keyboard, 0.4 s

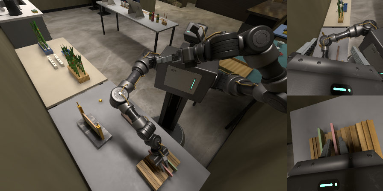R 178 882 226, 41 79 -45, -74 0 -68, 24. L 120 314 489, -70 57 44, 68 33 65, 110. Base. Camera 944, 4 74 67, 100 -6 0

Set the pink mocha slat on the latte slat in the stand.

R> x24
